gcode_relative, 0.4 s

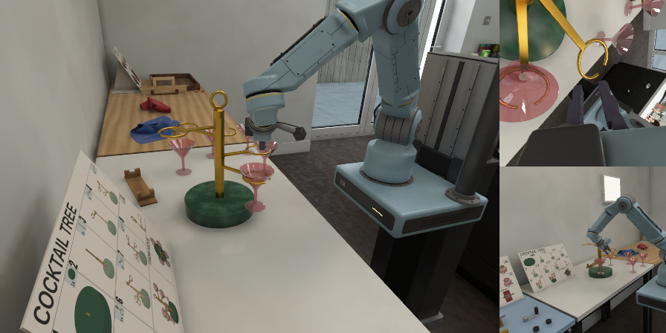R 504 12 206, -23 -54 -81, -30 -75 59, 22. Camera 797 760 524, -30 -85 -43, -95 31 3

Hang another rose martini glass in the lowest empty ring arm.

G91 G1 X-54.9 Y-89.2 Z-11.9 A0.4 B-0.1 C6.9 S22.0
